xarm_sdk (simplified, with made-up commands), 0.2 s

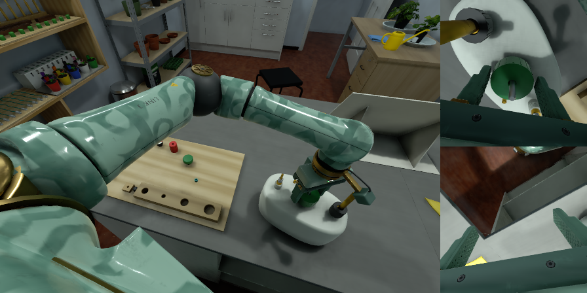R 305 -290 189, 0 0 -100, 0 100 0, 110. L 476 -5 141, 1 1 -100, -76 65 0, 65. Base. Head 35 47. Camera 141 45 598, 56 39 -74, 57 -82 0
right.set_servo_cartesian([305.2, -289.6, 188.7, -180.0, -0.1, -180.0])
right.set_gripper_position(850)
left.set_servo_cartesian([476.4, -5.1, 141.0, -180.0, 0.5, -130.2])
left.set_gripper_position(501)
base.move(0.0, 0.0, 0.0)
head.move(34.9, 47.3)

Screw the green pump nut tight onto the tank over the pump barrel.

right.set_servo_cartesian([305.1, -289.5, 188.7, -180.0, 0.0, -180.0])
left.set_servo_cartesian([476.3, -4.5, 140.5, -180.0, 0.5, -130.7])
left.set_gripper_position(191)
